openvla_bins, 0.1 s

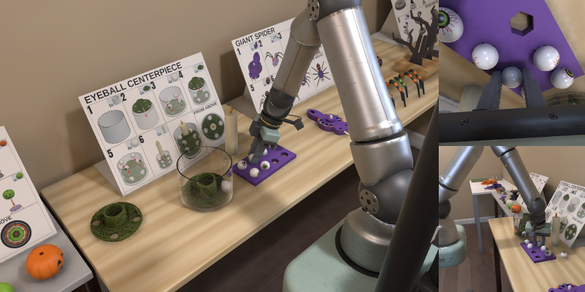R 105 31 1225, -32 79 52, 16 59 -79, 27. Base. Camera 788, -4 -80 -60

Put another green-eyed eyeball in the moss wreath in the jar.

128 125 126 128 128 128 0 128 128 128
